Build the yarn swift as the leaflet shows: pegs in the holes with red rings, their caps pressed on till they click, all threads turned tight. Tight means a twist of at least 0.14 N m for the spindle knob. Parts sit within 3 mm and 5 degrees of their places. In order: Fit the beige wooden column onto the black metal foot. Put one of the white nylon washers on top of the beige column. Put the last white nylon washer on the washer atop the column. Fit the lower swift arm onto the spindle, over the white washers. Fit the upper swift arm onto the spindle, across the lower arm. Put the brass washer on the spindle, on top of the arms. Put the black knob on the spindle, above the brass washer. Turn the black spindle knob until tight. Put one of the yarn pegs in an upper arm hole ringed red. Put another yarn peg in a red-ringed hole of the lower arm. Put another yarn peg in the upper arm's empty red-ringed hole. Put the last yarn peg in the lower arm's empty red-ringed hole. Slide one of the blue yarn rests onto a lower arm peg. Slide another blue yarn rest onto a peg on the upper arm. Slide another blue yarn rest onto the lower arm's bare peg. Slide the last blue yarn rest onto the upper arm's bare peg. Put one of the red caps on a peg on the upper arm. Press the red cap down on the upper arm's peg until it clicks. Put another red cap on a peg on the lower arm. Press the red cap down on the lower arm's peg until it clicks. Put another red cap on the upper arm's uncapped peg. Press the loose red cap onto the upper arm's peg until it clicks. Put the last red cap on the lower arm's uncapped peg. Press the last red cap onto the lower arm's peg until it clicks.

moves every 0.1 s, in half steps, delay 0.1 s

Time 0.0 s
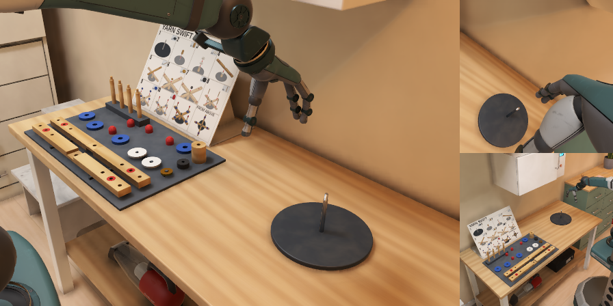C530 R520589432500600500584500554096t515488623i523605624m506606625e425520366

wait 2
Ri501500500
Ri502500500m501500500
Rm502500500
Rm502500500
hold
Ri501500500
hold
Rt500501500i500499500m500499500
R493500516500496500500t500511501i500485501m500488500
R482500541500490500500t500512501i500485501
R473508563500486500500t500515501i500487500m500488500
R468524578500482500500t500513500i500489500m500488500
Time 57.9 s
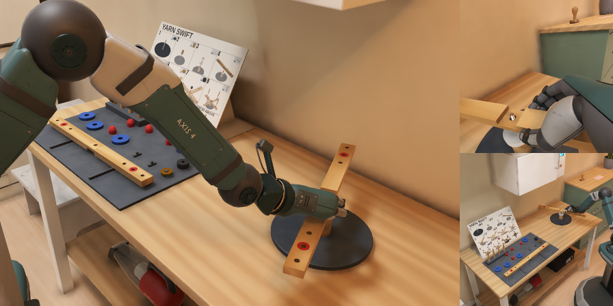C530 R547638437530565570592500461030t515525624i523570625m507570625e450541388

R500526500
R500522500
hold
R498502500
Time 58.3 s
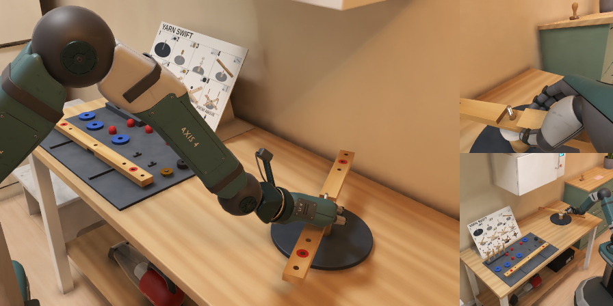C530 R547643437530565570592500461030t515525624i523570625m507570625e452543389

hold
hold
R500500500t501521494i500489498m499489497
Rt500507498i500496499m499496499
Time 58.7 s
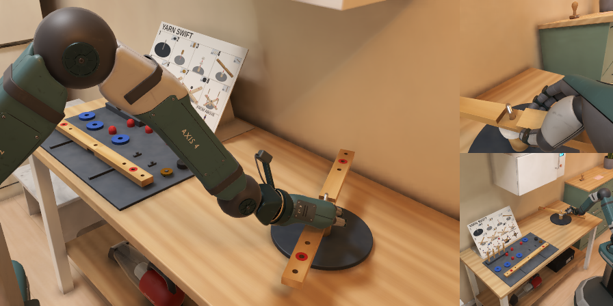C530 R547643437530564570592500461030t515525624i523570625m507570625e452543389

Rt500499500i500501500m500501500
Rt500497500i499503500m500503500
Rt500496500i499505500m501505500
Rt500492500i500508500m500508500
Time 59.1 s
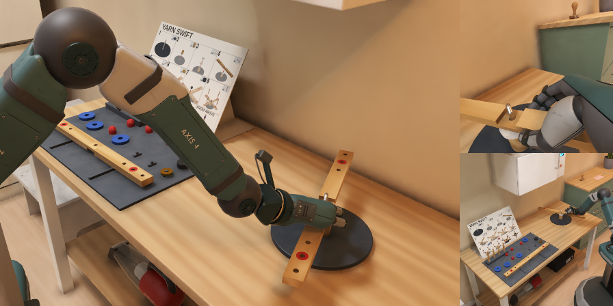C530 R547643437531564570592500460034t515522624i524572625m507572625e452544389

Rt500494500i500504500m500505500
Rt500497500m499502500
hold
hold
R500494500
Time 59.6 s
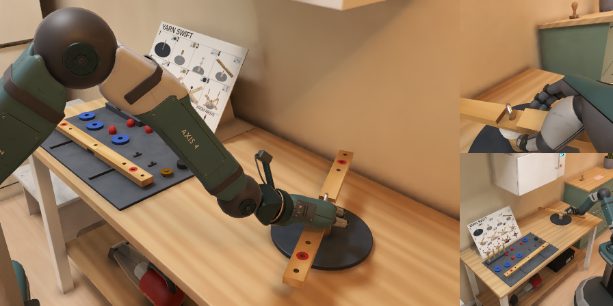C530 R547643437530564570592500460046t515516624i523577625m506578625e452544389

R500476500
R500458500498500500500
R502452500488494505500
R504454498478490509500
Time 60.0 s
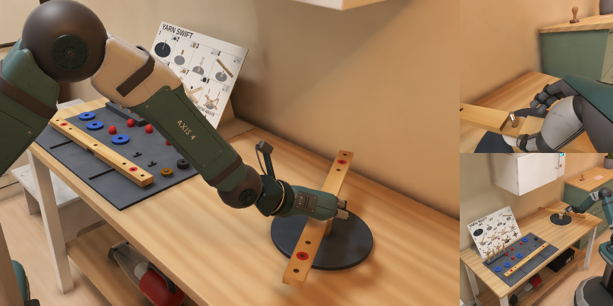C530 R547638437530565570592499461046t515516624i523577625m506578625e450541388

R507466488473488511500
R513478477471486512500
R515488471470486510500
R512492469470484508500
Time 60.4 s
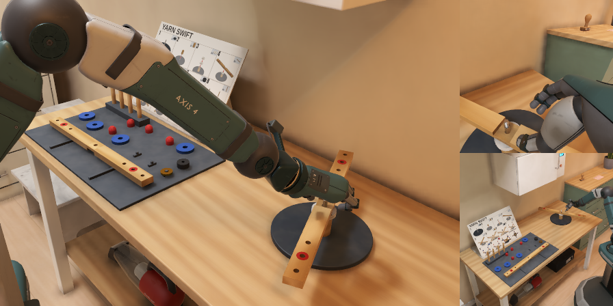C530 R549631433518580557595500470046t515516624i523577625m506578625e446537385

R513494471470482508500
R515496473472482507500
R513498473474480505500
R511498473474478503500
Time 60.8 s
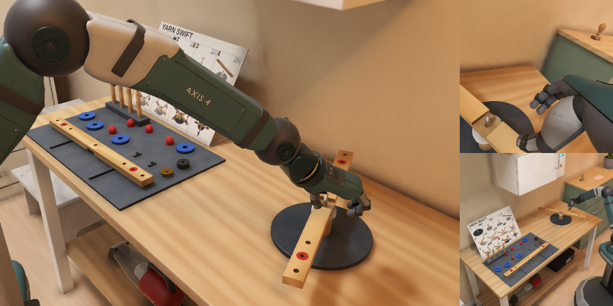C530 R551631427507591540599500483046t515516624i523577625m506578625e447538383

R511498475474476501500
R513500475476476501500
R511502477476476501500
R509504478478476499500
